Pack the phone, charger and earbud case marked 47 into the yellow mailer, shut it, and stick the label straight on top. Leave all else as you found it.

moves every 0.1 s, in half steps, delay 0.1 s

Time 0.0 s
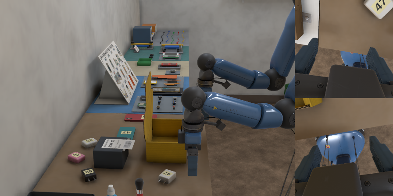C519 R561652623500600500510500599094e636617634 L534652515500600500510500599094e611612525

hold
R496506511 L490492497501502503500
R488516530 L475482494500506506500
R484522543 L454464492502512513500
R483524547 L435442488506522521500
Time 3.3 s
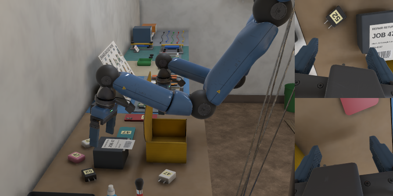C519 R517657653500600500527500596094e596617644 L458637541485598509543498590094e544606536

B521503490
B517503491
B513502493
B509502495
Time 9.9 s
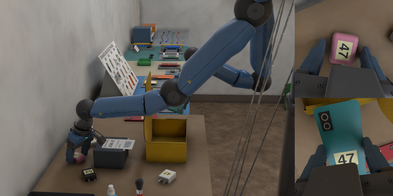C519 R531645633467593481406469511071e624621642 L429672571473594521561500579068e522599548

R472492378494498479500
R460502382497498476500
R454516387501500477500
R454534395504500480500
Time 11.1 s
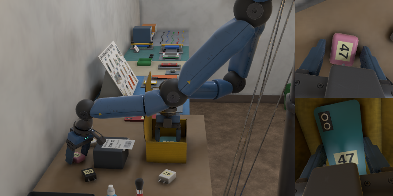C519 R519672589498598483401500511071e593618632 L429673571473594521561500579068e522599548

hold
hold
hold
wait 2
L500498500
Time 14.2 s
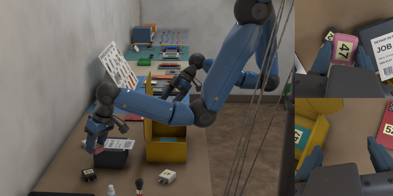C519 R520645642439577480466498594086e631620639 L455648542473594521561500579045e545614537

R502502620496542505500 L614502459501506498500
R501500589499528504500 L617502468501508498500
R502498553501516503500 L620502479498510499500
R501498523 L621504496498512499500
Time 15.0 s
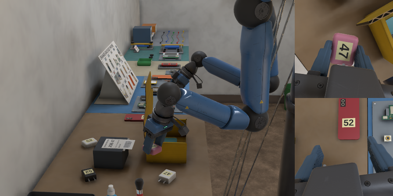C519 R520645666433574496493500600086e629620634 L505647541476594524572500569045e589621541

L551490609501518498500
L539490615503518499500
L527494620503518499500
R500500500 L522496622503518499500
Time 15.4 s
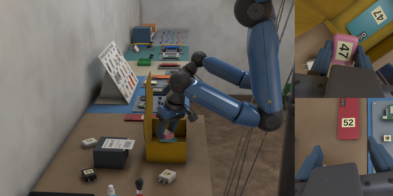C519 R520645666433574496493500600086e630620634 L515645565480594527581501559045e600619537

L518502623502516501500
L513512624502516501500
L511532611503516499500
L508560587503514499500
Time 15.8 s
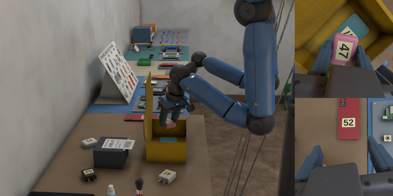C519 R520645666433574496493500600086e630620634 L519647591483594529588501548045e592621533

L505580556502510501500
L504588528502508501500
L503578509502506501500
L501552503502504501500
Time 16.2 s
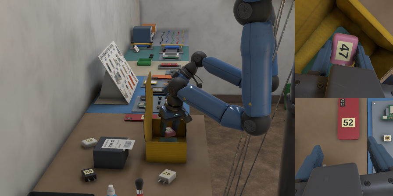C519 R520645666433574496493500600086e630620634 L520664601486594531591500542045e589621533

L500526500500502500500
L500510500
hold
hold
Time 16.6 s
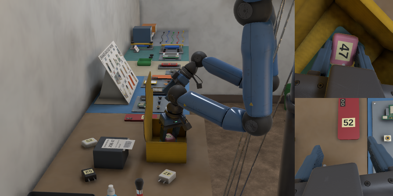C519 R520645666433574496493500600086e630620634 L520669601486594531591500541045e589621532

hold
L500498500500500500515
hold
hold
hold
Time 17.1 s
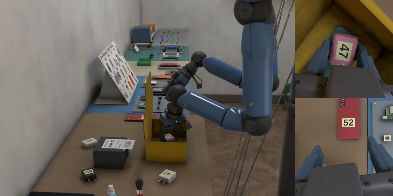C519 R520645666433574496493500600086e630620634 L520669601486594531591500541060e589621532

hold
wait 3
L500490500500496500500
L500474500500490500500
L497448489498474499500
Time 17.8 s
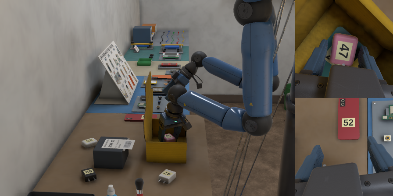C519 R520645666433574496493500600086e630620634 L520668602486594531591500542060e589621532

L495416469496450499500
L494414446497434497500
L493434424497428495500
L492456413497426495500
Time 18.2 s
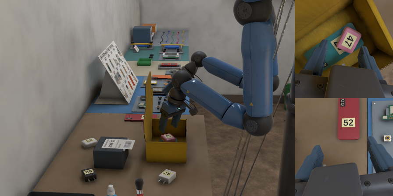C519 R520645666433574496493500600086e630620634 L519653595478595523572500570060e590621531

L491470409497426495500
L494480408497424495500
L495488410498424493500
L495498410498426493500
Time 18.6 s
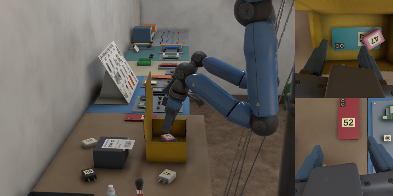C519 R520645666433574496493500600086e630620634 L517645575472596507523499597060e595620530

L496508408498426493500
L497518409500426494500
L498530407502426494500
L498546407502426492500
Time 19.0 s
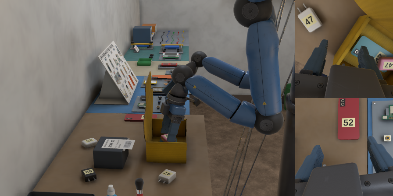C519 R520645666433574496493500600086e630620634 L517646555478597493467499594060e599619532

L496564408502426492500
L493568422501438496500
L495560444501456498500
L496540467501476498500
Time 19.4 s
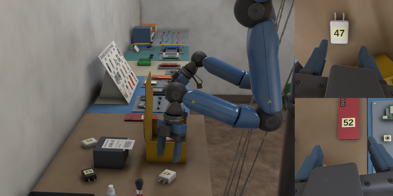C519 R520645666433574496493500600086e630620634 L516659536488598486423500564060e600619538

L498518487
L501504496500498500500
hold
hold
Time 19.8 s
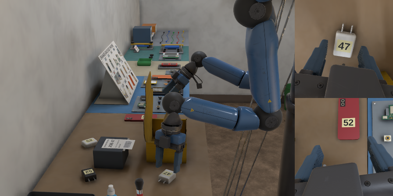C519 R520645666433574496493500600086e630620634 L515664532491599486417500555060e600619539

L500510500500500500504
L500522500
L500534500
L500538500
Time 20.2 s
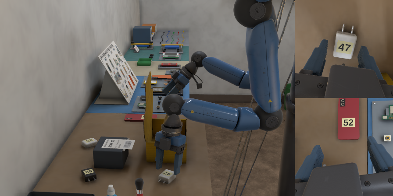C519 R520645666433574496493500600086e630620634 L515666532491599486417500555060e600619539

L500528500
L500516500
hold
hold
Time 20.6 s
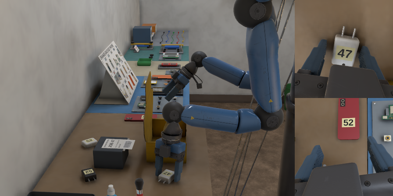C519 R520645666433574496493500600086e630620634 L515673532491599486417500555064e601619539

L500500500
hold
L500500500500500500464
hold
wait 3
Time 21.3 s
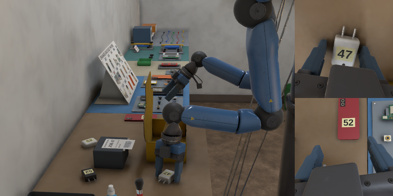C519 R520645666433574496493500600086e630620634 L515673532491599486417500555058e601619539

hold
hold
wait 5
L500496500
L500486500499502502500
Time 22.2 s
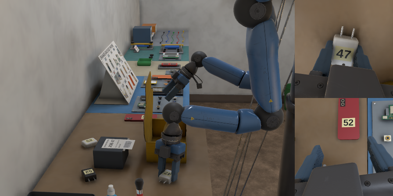C519 R520645666433574496493500600086e630620634 L515673532491599486417500555041e601619539

L499472502499506502500
L499444510499522502500
L498418525499538504500
L500414552499554504500
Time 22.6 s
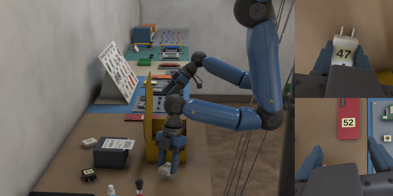C519 R520645666433574496493500600086e630620634 L515664534487598487424499565041e601619539

L501422576498568506500
L503434591500572506500
L506450600501574503500
L507480611500572500500
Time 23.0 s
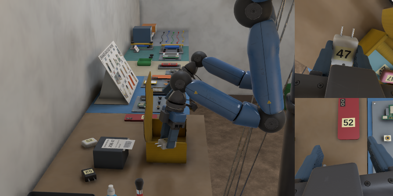C519 R520645666433574496493500600086e630620634 L516647551478597494465497594041e601619535

L507512618499566497500
L505548602498548493500
L505576577498528493500
L503588545499514496500
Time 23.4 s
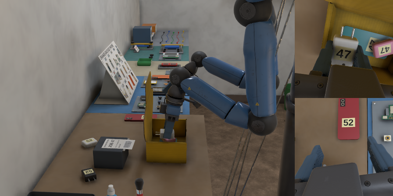C519 R520645666433574496493500600086e630620634 L517653574480598501507500600041e593620532

L503586518501504496500
L503564503
L503538499
L500516500500500500500
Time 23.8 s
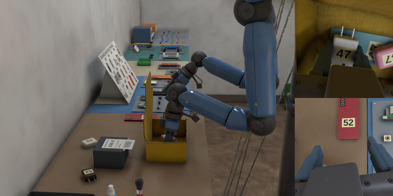C519 R520645666433574496493500600086e630620634 L517669578482598502511500599041e593620531

L500504500
hold
hold
L500500500500500500515
hold
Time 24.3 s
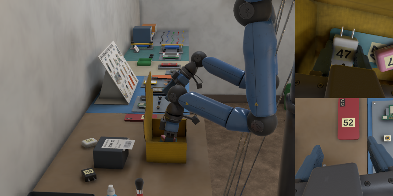C519 R520645666433574496493500600086e630620634 L517670578483598502511500599041e593620531

hold
hold
hold
hold
L500496500
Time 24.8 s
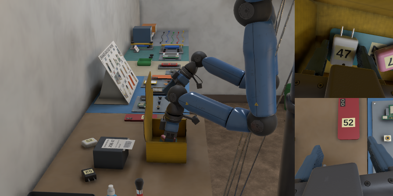C519 R520645666433574496493500600086e630620634 L517670578483598502511500599056e593620531

L500484500499500502500
L499464502500504506500
L498430508503512522500
L499398516506518540500
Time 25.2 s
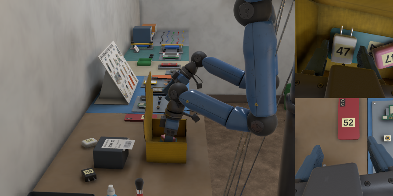C519 R520645666433574496493500600086e630620634 L517666578480598502512500599056e593620531

L512386533510522547500
L525392548512522548500
L526420544509516532500
L519448533505508516500
